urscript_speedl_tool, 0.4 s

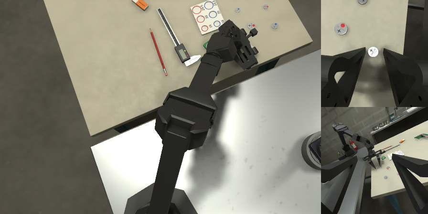R 359 742 546, -93 8 -37, -31 36 88, 66. L 164 936 408, 47 85 23, 44 0 -90, 34. Camera 948, -12 96 23, 99 12 0

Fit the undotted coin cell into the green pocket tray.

speedl(in_tool([0.000, 0.000, 0.000, 0.00, 0.00, 0.00]), a=5) # right
rq_move(0) # right
speedl(in_tool([0.003, 0.000, 0.002, 0.00, 0.00, 0.00]), a=5) # left
rq_move(156) # left
